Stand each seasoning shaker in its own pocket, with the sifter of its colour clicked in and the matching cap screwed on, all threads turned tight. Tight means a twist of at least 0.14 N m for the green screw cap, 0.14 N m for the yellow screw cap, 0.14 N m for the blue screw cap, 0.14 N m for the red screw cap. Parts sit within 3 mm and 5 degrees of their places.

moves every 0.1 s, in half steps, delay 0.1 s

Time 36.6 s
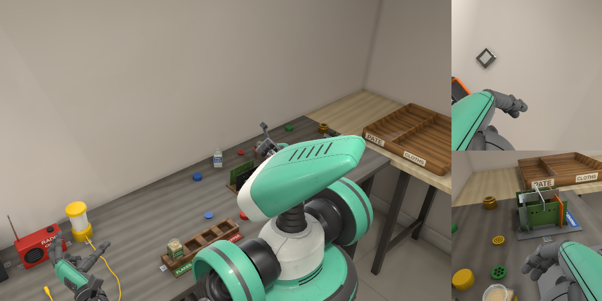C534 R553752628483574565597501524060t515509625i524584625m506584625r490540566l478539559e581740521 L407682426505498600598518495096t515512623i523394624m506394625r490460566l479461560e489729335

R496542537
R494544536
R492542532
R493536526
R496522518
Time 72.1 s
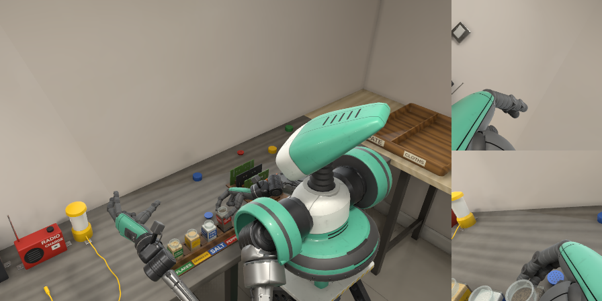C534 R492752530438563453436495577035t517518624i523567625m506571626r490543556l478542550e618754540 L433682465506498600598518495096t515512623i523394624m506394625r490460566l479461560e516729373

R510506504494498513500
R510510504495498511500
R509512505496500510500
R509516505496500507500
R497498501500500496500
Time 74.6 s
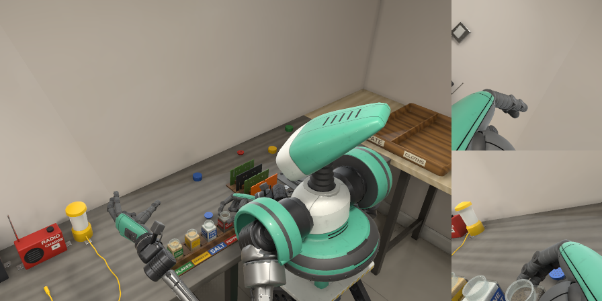C534 R494759531432552449435489575035t518519624i524567625m506570626r490543556l478542550e627754537 L433682465506498600598518495096t515512623i523394624m506394625r490460566l479461560e516729373

R500498500499500497500t499528493i499488496m500483493
hold
hold
hold
hold
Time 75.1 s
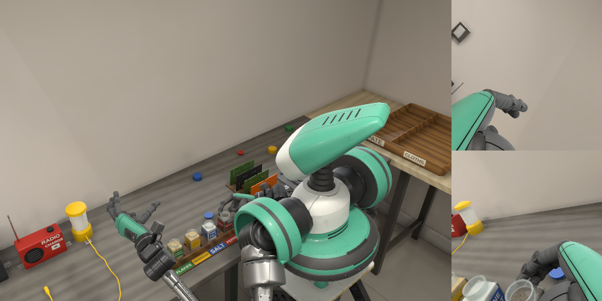C534 R494758531432553449435490575035t518518625i524566625m506570626r490543556l478542550e626754537 L433682465506498600598518495096t515512623i523394624m506394625r490460566l479461560e516729373

Rt500525494i498490497m499485494
Rt500511498i499496499m500494498
R500500500500498500500t500499500i500501500m501500500
Rm501501500
Rt500498500i500502500m500501500
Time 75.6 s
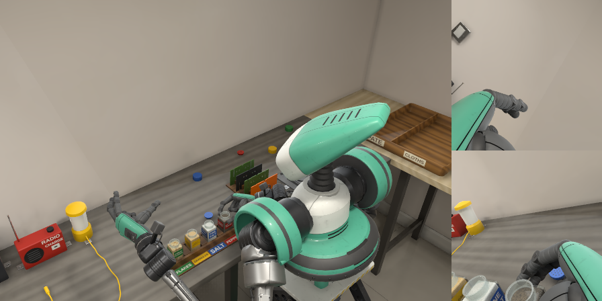C534 R494758531433553448435490575037t518517624i524567625m506571626r490543556l478542550e626754538 L433682465506498600598518495096t515512623i523394624m506394625r490460566l479461560e516729373

R500498500t500498500i500503500m500502500
R502490501t500496500i500505500m500504500
R507478504t499493500i500515500m500510499r500500503l500499501
R515462514501502498500t498493500i500514500m500510499r500499504l501498505
R525448525t498496500r500496505l500498504
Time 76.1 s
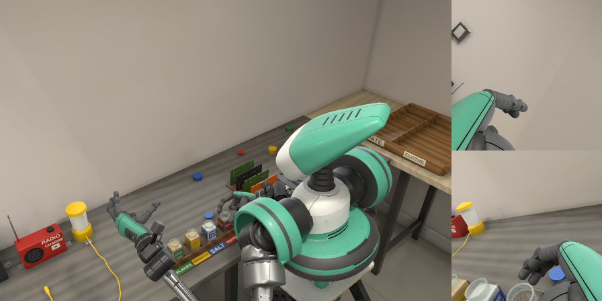C534 R495754532433553449435490575057t517510625i524581625m506582625r490543559l478541552e627752539 L433682465506498600598518495096t515512623i523394624m506394625r490460566l479461560e516729373

R538438542500504496500t498499500m500503500r500498506l501499506
R548434560501504494500t499501500r500500504
R555436579504504493500r500501503l501500504
R557442591505504491500r500500502l500500502
R554446599504504490500
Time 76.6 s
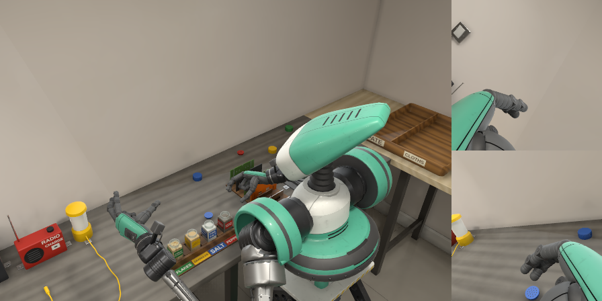C534 R508739549434558453437491577060t516509625i524584625m506584625r490541565l479539559e637739551 L433682465506498600598518495096t515512623i523394624m506394625r490460566l479461560e516729374

R550450601502504492500e549410542
R552450603502506492500
R556450600502506492500
R565448592502504492500
R572452582502504492500
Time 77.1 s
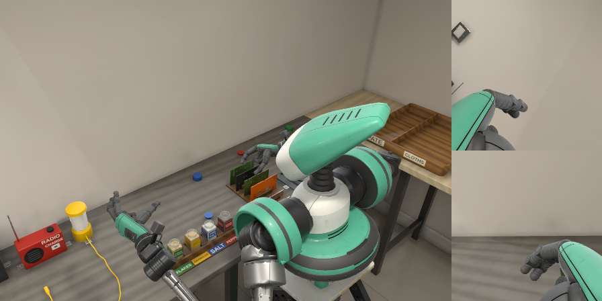C534 R523725574436564457440494580060t516509625i524584625m506584625r490541566l478539559e650716558 L433682465506498600598518495096t515512623i523394624m506394625r490460566l479461560e516729374

R563462558502504492500
R546474533
R533480518499502497500
R532480517500502496500
R535482519
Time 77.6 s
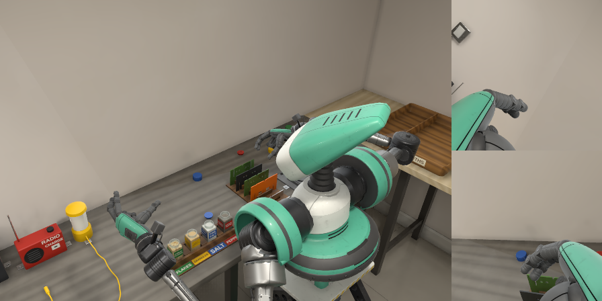C534 R535718584438567460442495582060t516509625i524584625m506584625r490541566l478539559e658699555 L433682465506498600598518495096t515512623i523394624m506394625r490460566l479461560e516729374

R554472524502502497500
R583462525501504494500
R606452526502506492500
R616450522504504490500
R617450520504504490500
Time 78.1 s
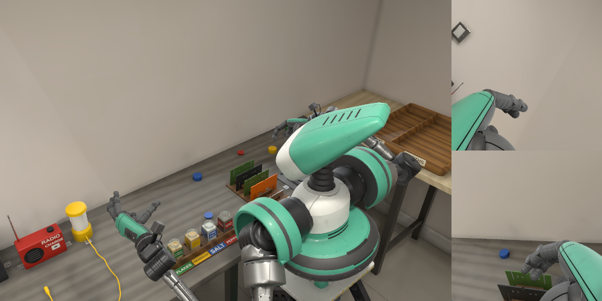C534 R554710590439570463446497584060t516509625i524584625m506584625r490541566l478539559e660717547 L433682465506498600598518495096t515512623i523394624m506394625r490460566l479461560e516729374

R613450523502504489500
R605452527502504489500e506498494
R596454531501504491500e506484501
R578462529500502493500
R554472524501502494500
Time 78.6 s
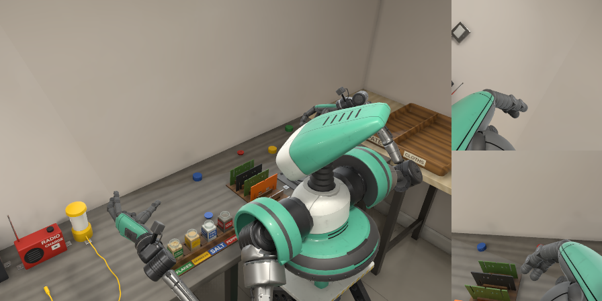C534 R582698596443575467449499586060t516509625i524584625m506584625r490541566l478539559e661721543 L433682465506498600598518495096t515512623i523394624m506394625r490460566l479461560e516729374

R530484516
hold
hold
hold
B500499500
B500495500
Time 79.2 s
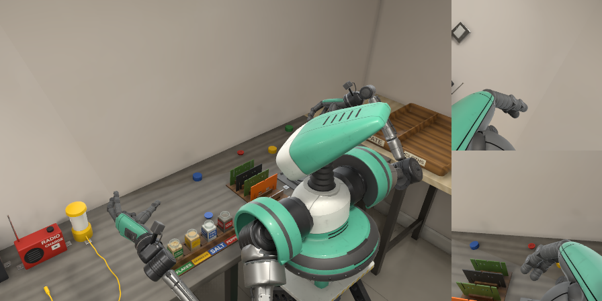C534 R588695599445577468450500586060t516509625i524584625m506584625r490541566l478539559e661719544 L433682465506498600598518495096t515512623i523394624m506394625r490460566l479461560e516729374

B500489500
R502500504 B500483500
B500477500
B500471500
B500466500
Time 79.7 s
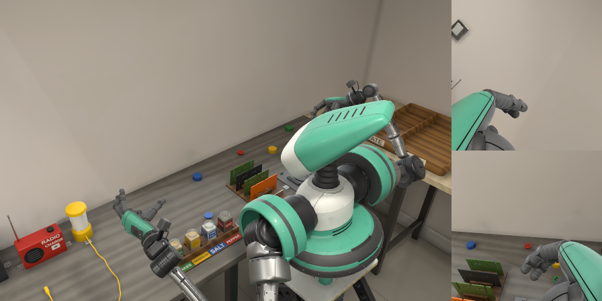C534 R593695603445577468450500586060t516509625i524584625m506584625r490541566l478539559e668719550 L439682470506498600598518495096t515512623i523394624m506394625r490460566l479461560e523729379

B500461500
B500457499
B500453499
B500450500
B500446500
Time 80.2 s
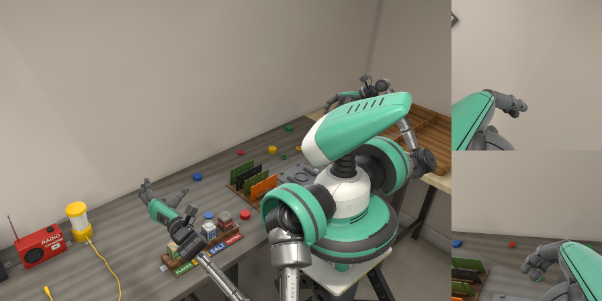C534 R609695615445577468450500586060t516509625i524584625m506584625r490541566l478539559e682719561 L454682482506498600598518495096t515512623i523394624m506394625r490460566l479461560e537729390

B500444500
B500442499
B500440500
B500439499
B500439500
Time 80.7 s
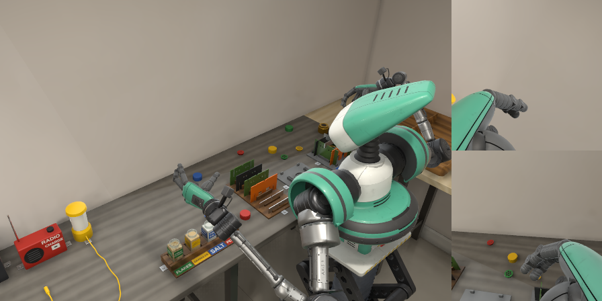C534 R632695633445577468450500587060t516509625i524584625m506584625r490541566l478539559e705719579 L477682500506498600598518495096t515512623i523394624m506394625r490460566l479461560e560729408

B500440499
B500441500
B500443500
B500445500
B500448499
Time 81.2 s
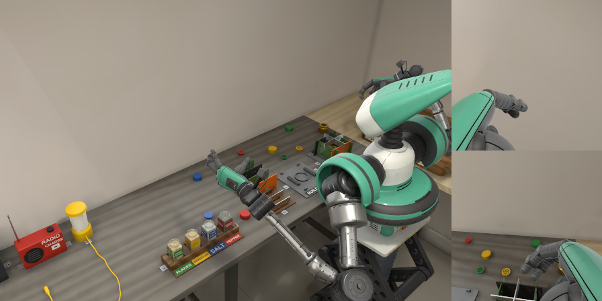C534 R659695654444577468450500587060t516509625i524584625m506584625r490541566l478539559e734719601 L504682521506498600598518495096t515512623i523394624m506394625r490460566l479461560e588729431

B500451499
B500455500
B500459500
B500464500
B500469500
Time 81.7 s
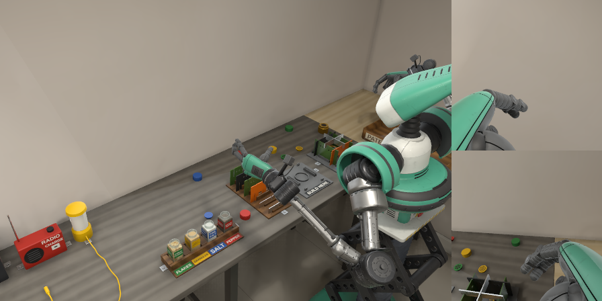C534 R678695669444577468450500587060t516509625i524584625m506584625r490541566l478539559e752719615 L523682536506498600598519494096t515512623i523394624m506394625r490460566l479461560e606729445

B500474500
B500479500
B500485500
B500492500
hold
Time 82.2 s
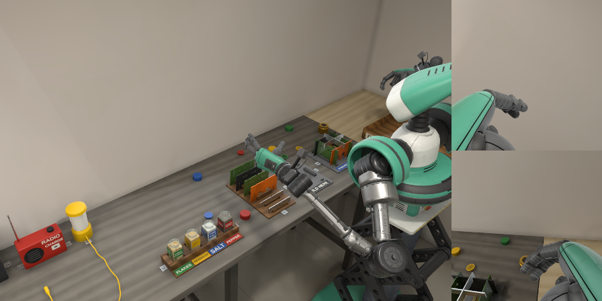C534 R687695675444577468450500587060t516509625i524584625m506584625r490541566l478539559e759719620 L532682543506498600598519494096t515512623i523394624m506394625r490460566l479461560e613729450

hold
hold
hold
hold
hold
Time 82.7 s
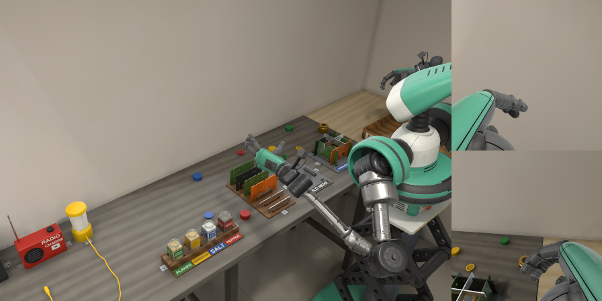C534 R686695675444577468450500587060t516509625i524584625m506584625r490541566l478539559e760719620 L532682543506498600598518494096t515512623i523394624m506394625r490460566l479461560e614729451

Re509490494
Re520476487
Re529466480
Re525466482
Re522468483
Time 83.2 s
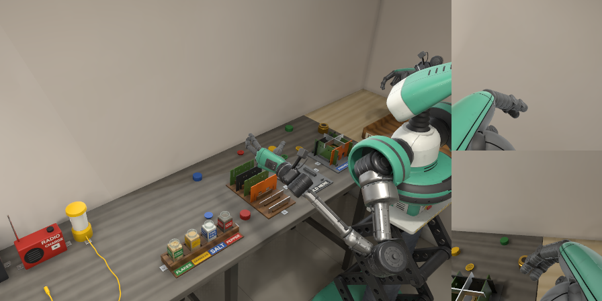C534 R687695675445577468450500587060t516509625i524584625m506584625r490541566l478539559e764713617 L532682543506498600598518494096t515512623i523394624m506394625r490460566l479461560e614729451

Re519470484
Re519468484
Re517470484
Re513474487
Re514470485
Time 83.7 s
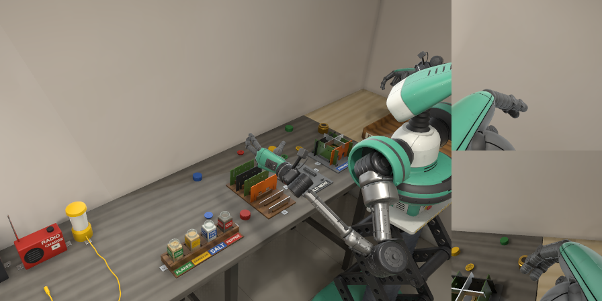C534 R687695676445577468450500587060t516509625i524584625m506584625r490541566l478539559e768707614 L532682543506498600598518494096t515512623i523394624m506394625r490460566l479461560e614729451

Re514468485
Re510472487
Re509472489
Re510470487
hold
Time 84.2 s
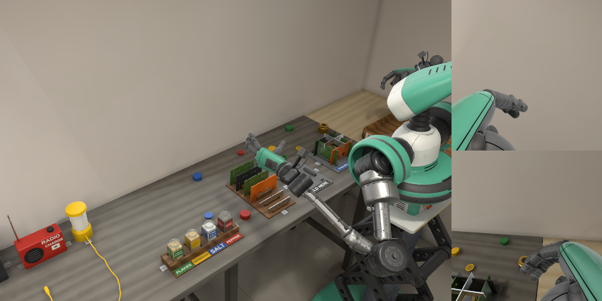C534 R687695676445577468450500587060t516509625i524584625m506584625r490541566l478539559e772697610 L532682543506498600598518494096t515512623i523394624m506394625r490460566l479461560e614729451

R500498500
R500500500
hold
hold
R500502500 L500502500e498510503
R499512502e495528509 L499512502e494536517
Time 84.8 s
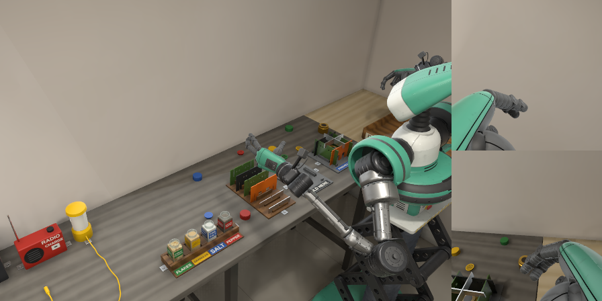C534 R687695675445577468450500587060t516509625i524584625m506584625r490541566l478539559e772697610 L532682543506498600598519494096t515512623i523394624m506394625r490460566l479461560e614729451

R499526502498500499500e488558516 L499526502e491566530
R498540503e483580520 L498540503498500499500e490584539
R498554503e481590519 L496554502e493592545
R499556502e482590515 L499556502e497590547
R498554499e482584515 L500554500e498582541
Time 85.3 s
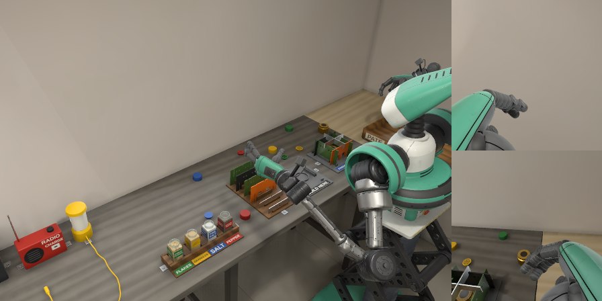C534 R686705676445577468450501587060t516509625i524584625m506584625r490541566l478539559e769712613 L531692543506499600598518494096t515512623i523394624m506394625r490460566l479461560e612745458

R500546500e482576515 L500546500e496572533
R500540500e482570515 L500542500e494564529
R500540500e482568515 L500540500e495562527
R500540500e482566515 L500540500e493560526
R500540500e481566516 L500540500e493560526
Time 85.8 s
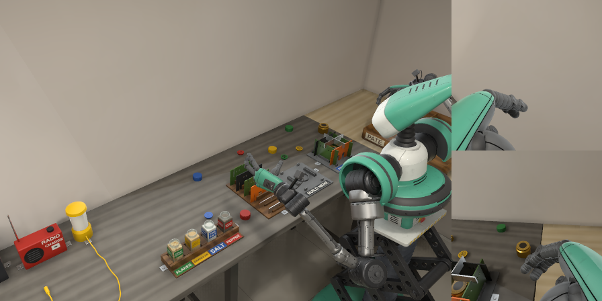C534 R686718676445577468450501587060t516509625i524584625m506584625r490541566l478539559e763735617 L531705543506499600598518494096t515512623i523394624m506394625r490460566l479461560e612767469

R500538500e480568518 L501540498e492560528
R501540498e477572519 L501540498e491564530
R501536498e475572522 L501536498e486564531
R501526498e474566526 L502526497e479560527
R502510497502500501500e476548527 L502512497502500501500e477544521
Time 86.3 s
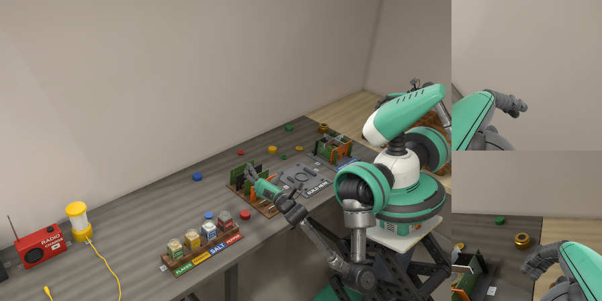C534 R686727675445577468450500587060t516509625i524584625m506584625r490541566l478539559e758751621 L532713542506498600598519495096t515512623i523394624m506394625r490460566l479461560e608782476

R503506507498500499500 L500510512498500499500e508494495 B500500501
hold
hold
hold
hold
